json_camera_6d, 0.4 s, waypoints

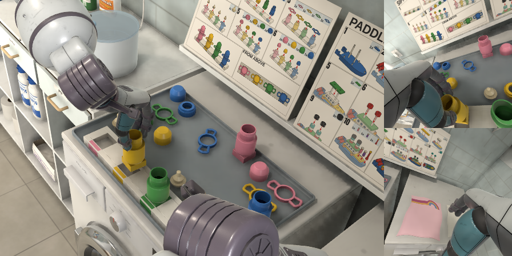R 121 245 653, -6 75 66, 96 -13 23, 119, tips 21 -14 152, 30 130 154, 6 130 154. L -135 19 1146, -4 75 66, -43 59 -69, 31, tips 21 -32 153, 34 -84 155, 9 -84 154. Camera 912, 6 -75 -66
{"right": {"position": [0.121, 0.245, 0.653], "rotation": [-0.257, -0.653, 0.712, 0.965, -0.129, 0.229], "gripper": 0.119, "thumb": [0.021, -0.014, 0.152], "index": [0.030, 0.130, 0.154], "middle": [0.006, 0.130, 0.154]}, "left": {"position": [-0.135, 0.019, 1.146], "rotation": [0.903, 0.313, -0.296, -0.428, 0.588, -0.686], "gripper": 0.031, "thumb": [0.021, -0.032, 0.153], "index": [0.034, -0.084, 0.155], "middle": [0.009, -0.084, 0.154]}}

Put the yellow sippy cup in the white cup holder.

{"right": {"position": [0.121, 0.246, 0.653], "rotation": [-0.257, -0.653, 0.713, 0.965, -0.129, 0.229], "gripper": 0.119, "thumb": [0.021, -0.014, 0.152], "index": [0.030, 0.130, 0.154], "middle": [0.006, 0.130, 0.155]}, "left": {"position": [-0.142, 0.026, 1.150], "rotation": [0.907, 0.313, -0.280, -0.417, 0.590, -0.691], "gripper": 0.017, "thumb": [0.023, -0.047, 0.150], "index": [0.032, -0.075, 0.153], "middle": [0.009, -0.077, 0.152]}}
